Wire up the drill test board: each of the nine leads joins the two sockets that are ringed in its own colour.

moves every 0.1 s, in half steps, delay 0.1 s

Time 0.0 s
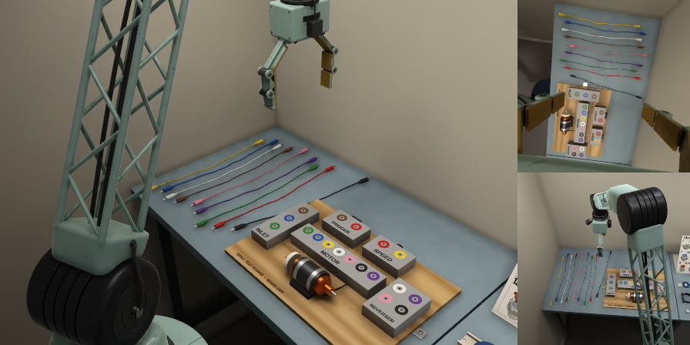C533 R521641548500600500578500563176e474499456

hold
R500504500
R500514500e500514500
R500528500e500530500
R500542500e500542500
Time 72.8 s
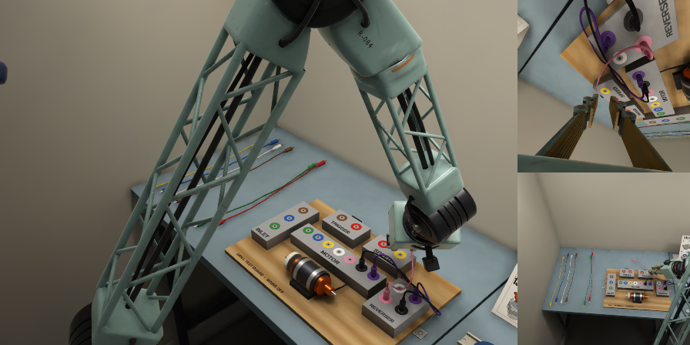C533 R577699477506577564400501507030e514533406

R542514611502496500500
R531520584502498500500
R523520555502498500500
R510510527
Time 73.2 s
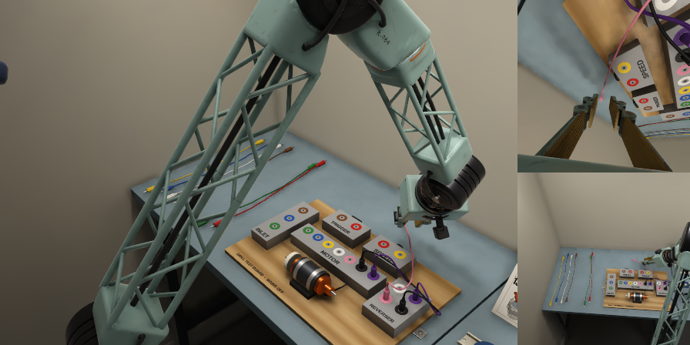C533 R586702500501578563400500503030e521540419

hold
hold
hold
hold
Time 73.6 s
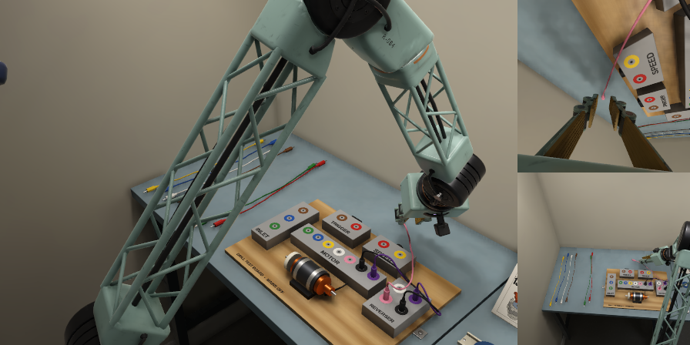C533 R587703503501577564400500502030e523542421

hold
R501508520506498499500
R502516540510494500500
R503534560518490499500
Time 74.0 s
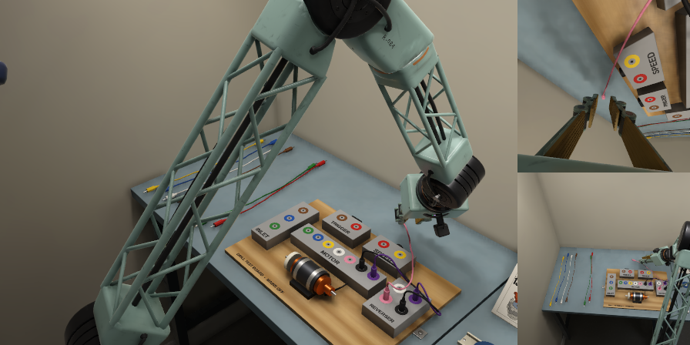C533 R587704504502576565400500502030e524543422

R500540567526488498500
R501552561524490500500
R501552546516494501500
R502542528
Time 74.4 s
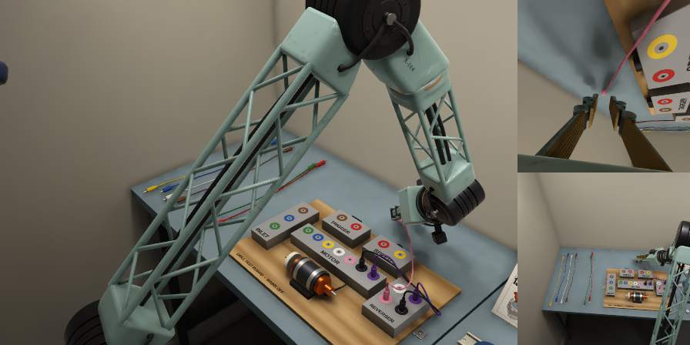C533 R587712517496567574400501494030e536554429

R500530514504500501500
R499516504
R500506502500500500500
hold
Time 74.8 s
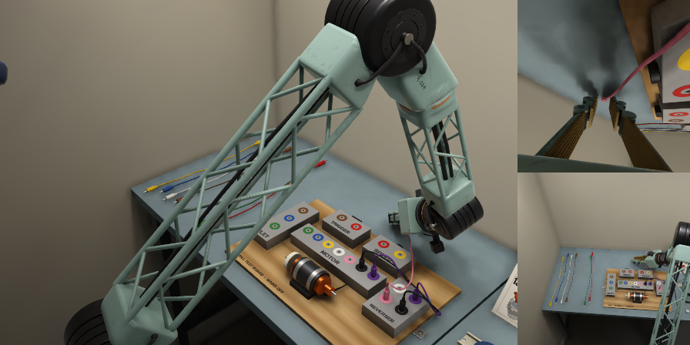C533 R588719521495564577400500493030e542561432

hold
R500500500500500500470
R500500500
hold
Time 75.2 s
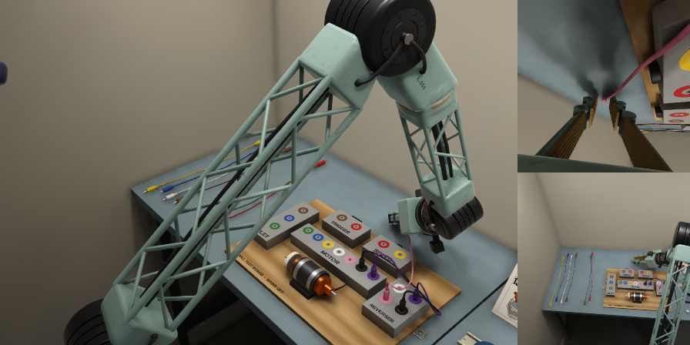C533 R588719521495564576400500493030e541561433

hold
hold
hold
hold
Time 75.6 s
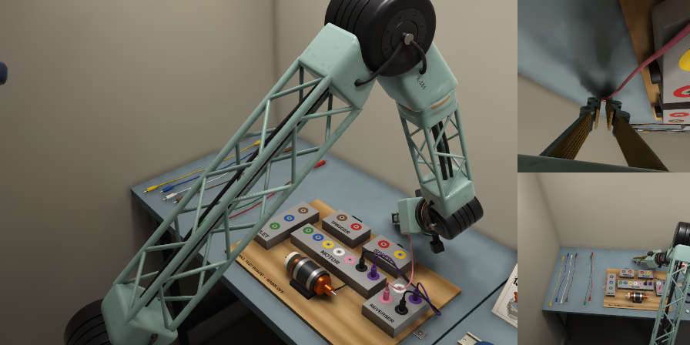C533 R588719521495564576400500493011e541561432

hold
R497476496502500498500
R493450491501500496500
R478422477495494497500
R464414465488488500500
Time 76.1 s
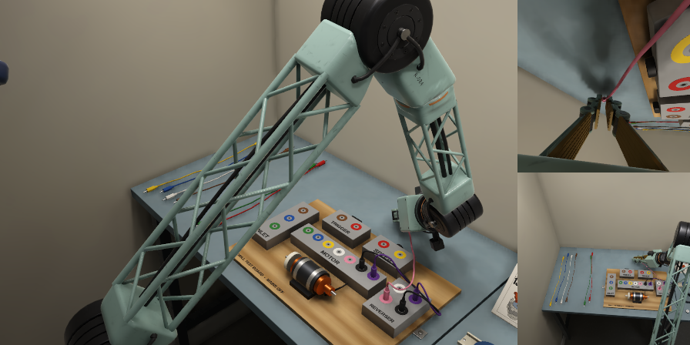C533 R587714520496563577400502493011e538557431

R452420455480480503500
R446436452472476504500
R448450455466474501500
R451452459461474496500
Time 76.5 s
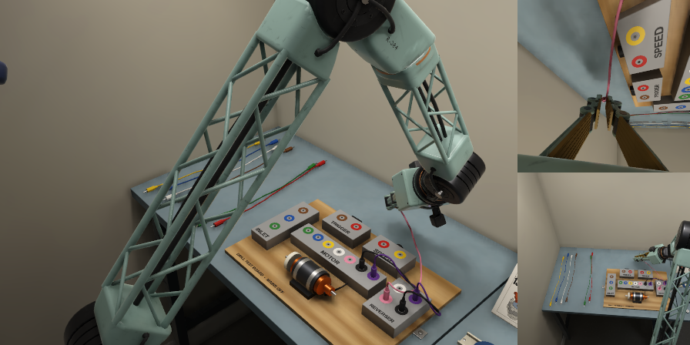C533 R578698512488572568402500482011e523543424

R452456463456476491500
R452458467455478487500
R451460469455480483500
R449460472454480479500
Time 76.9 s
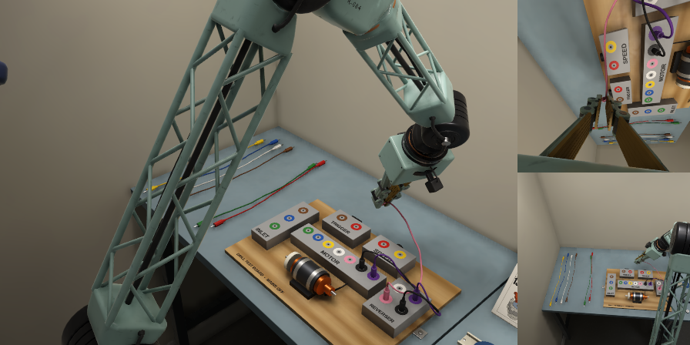C533 R568689504484588544406499467011e506533423

R445462470453480473500
R444466466455482471500
R441474459459482468500
R442484450458482466500
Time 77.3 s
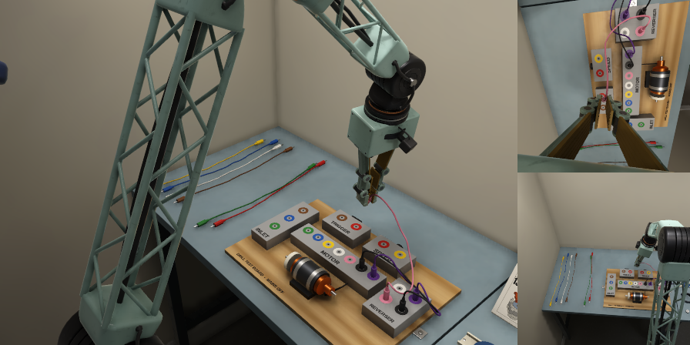C533 R556681497497599514411504454011e487526425

R448508437458482466500
R459536432457484470500
R477570445463488482500
R491588467469492493500
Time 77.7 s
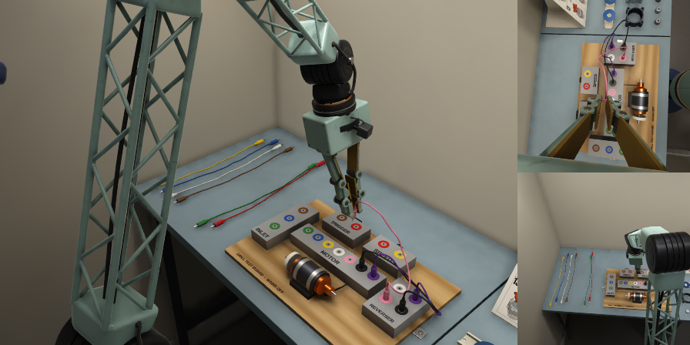C533 R545682485520597488419510442011e472522427

R500582486478496501500
R499556496486498504500
R500526498496500503500
R500510500500500502500
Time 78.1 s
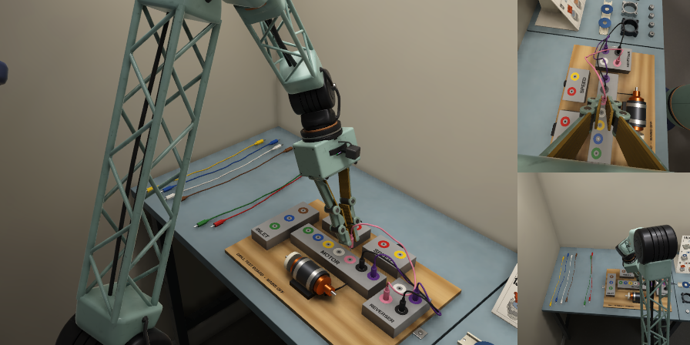C533 R544697481523593472422501438011e479529442

hold
hold
hold
R502514500
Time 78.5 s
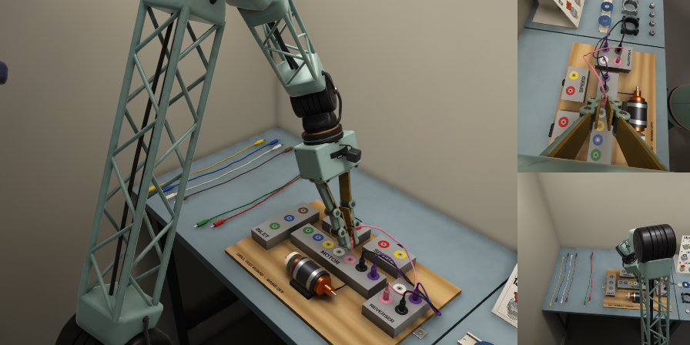C533 R544699481522593472422500438011e480529443

R502526500
R502532502
R498526500
hold
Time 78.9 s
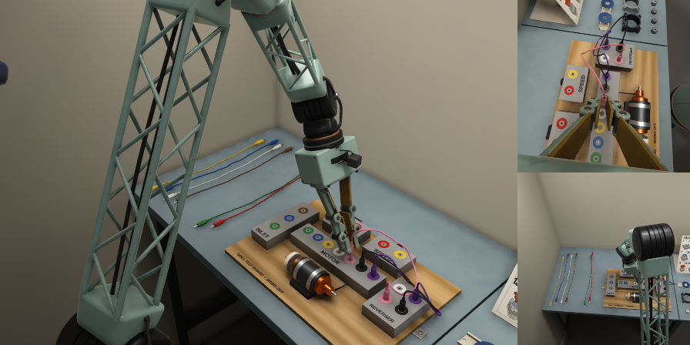C533 R545703481522593472422500438011e482531445

hold
R500502500
hold
hold
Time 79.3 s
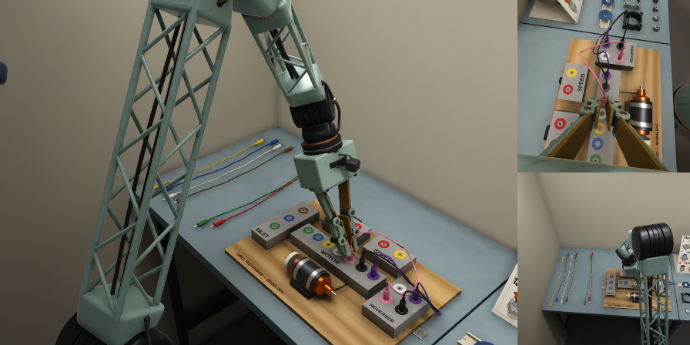C533 R544705481523593472422501437011e483532446

R500510500
R500520500
R500526500
R500526500
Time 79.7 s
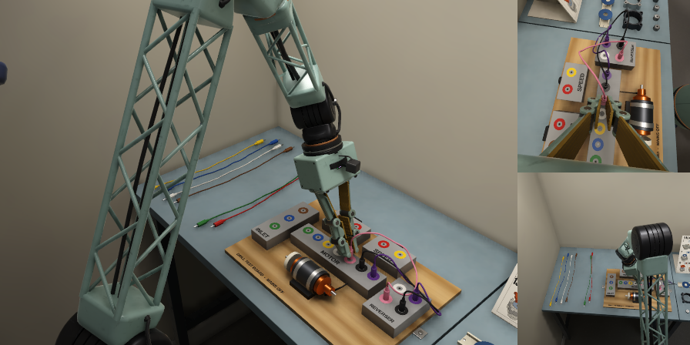C533 R544706481523593472422500438011e483532447

hold
R500518500
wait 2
R500506500
R500496500
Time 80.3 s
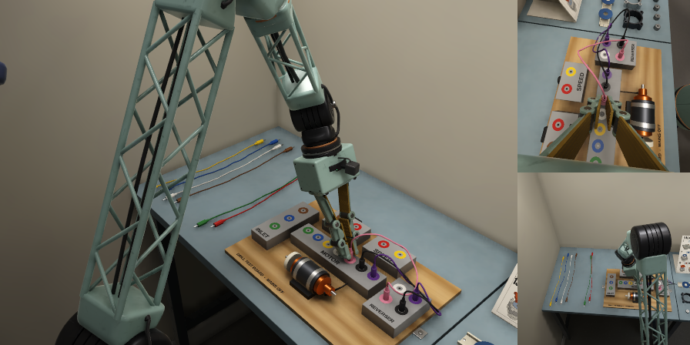C533 R544707481523593471422500438011e484533448

R500494500
hold
R500494500
hold
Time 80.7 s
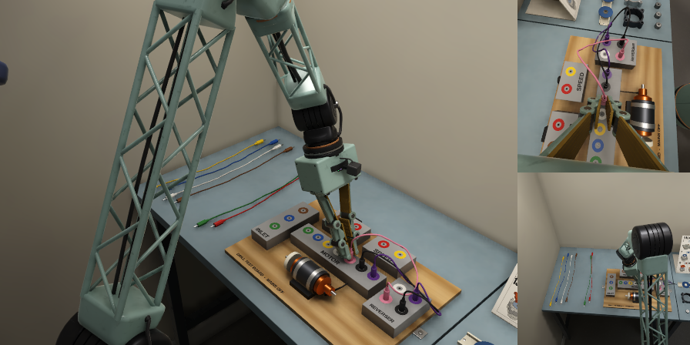C533 R545707481522594473422500438011e484533447

R500500500500500500500
hold
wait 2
R500500500500500500512
hold
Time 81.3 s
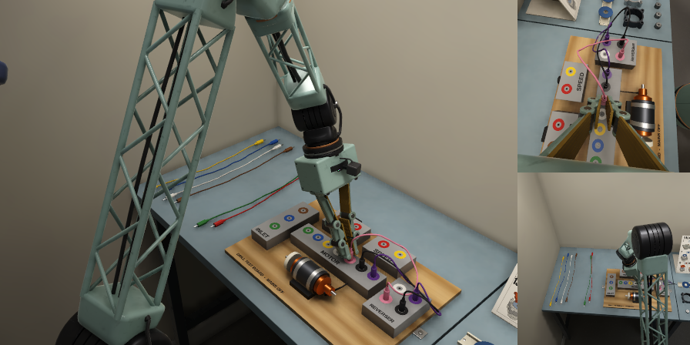C533 R545707481522594473422500438011e484533447

hold
hold
hold
hold
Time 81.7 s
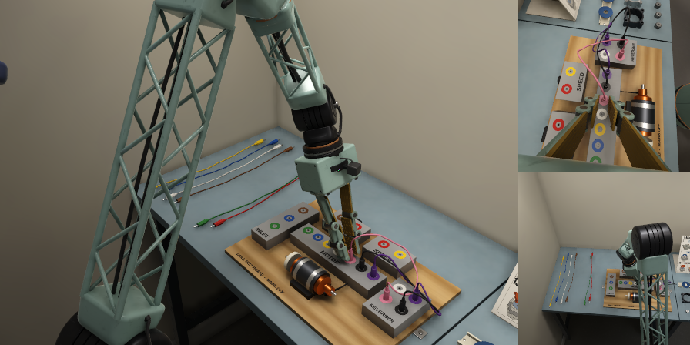C533 R545707481522594473422500438024e484533447

R498498500
R490484512502498498500
R476466526503494495500
R455444546507488495500
R439432560509482495500
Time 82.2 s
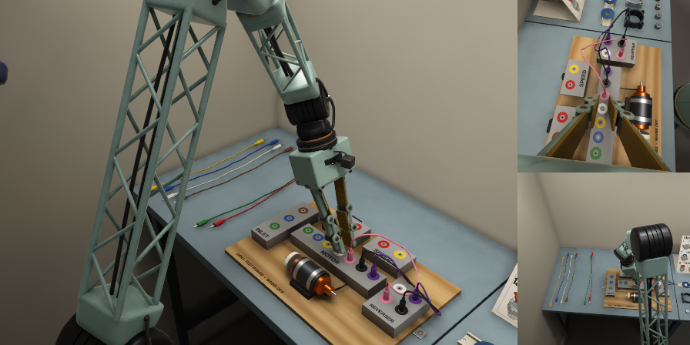C533 R541702484525594475424503435024e481531446

R424426571510478496500
R417430576506474501500
R407440581501468508500
R402450586494464513500
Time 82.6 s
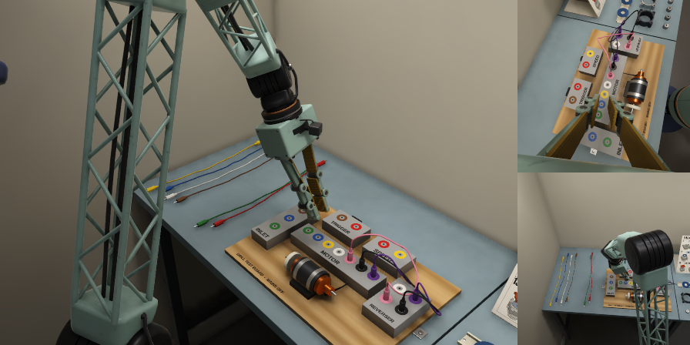C533 R525687499531594485436508423024e465524438

R399466589489460522500
R397478589484458529500
R395490589483456535500
R393500594482456539500
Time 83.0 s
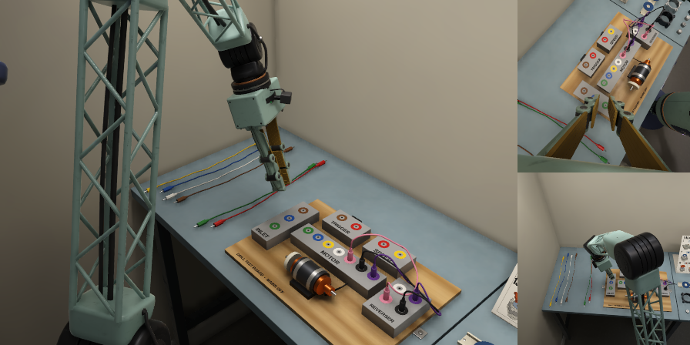C533 R504680517523596484461494408024e457524442

R395510593483454547500
R393516594484452553500
R395524591487452557500
R397528593491454560500
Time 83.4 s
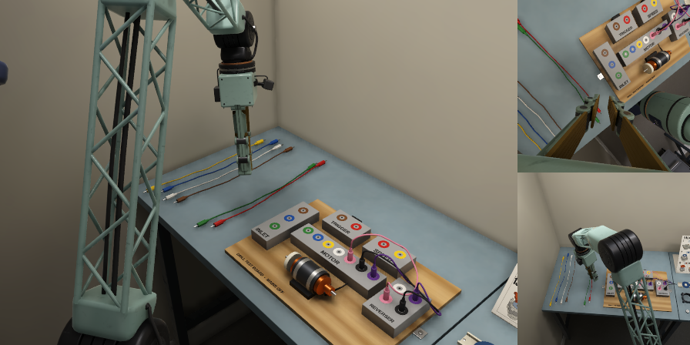C533 R482681537500597475499475403024e457533460

R401536592495456561500
R404540588497458561500
R402546588501460561500
R405554590505462558500
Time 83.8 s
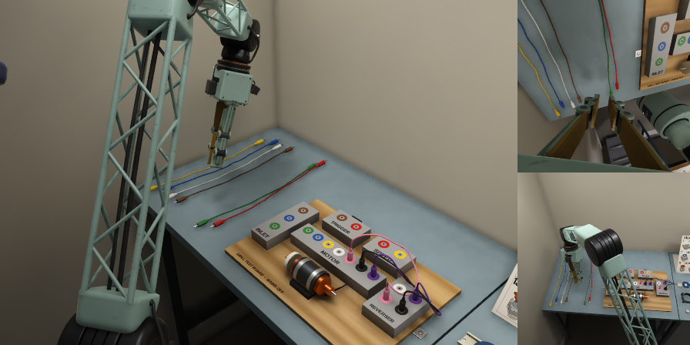C533 R461688555473590465540477411024e461549483

R409558581506468550500
R420562571506476540500
R441558552505484530500
R465550534503492520500
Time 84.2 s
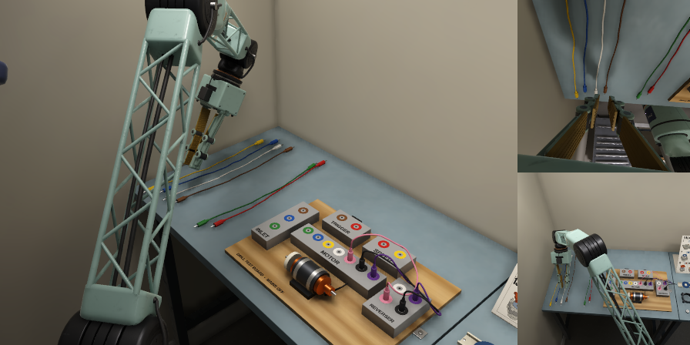C533 R444699572456579458564494423024e461570505

R486534516504498512500
hold
hold
hold
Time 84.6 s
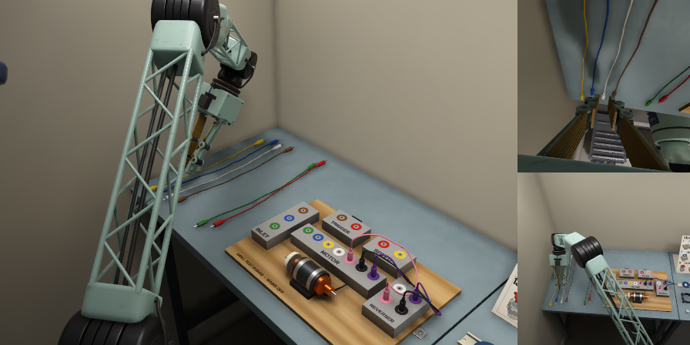C533 R440705574452577457566499425024e461578512

hold
R481512483492502511500
R462526465483502521500
R453552457476504530500
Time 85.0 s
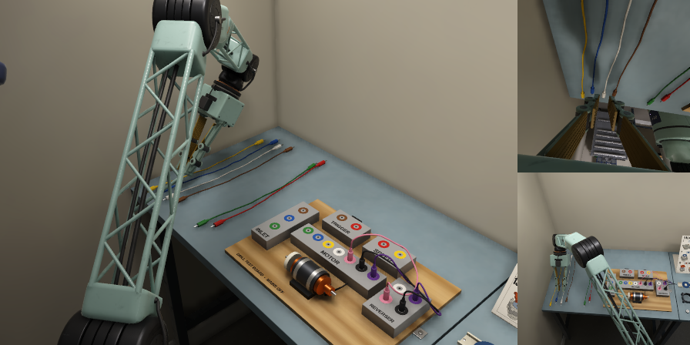C533 R438706572448573456565500424024e462579512

R455560456475506532500
R469560470480504525500
R481544485488502512500
R491524495
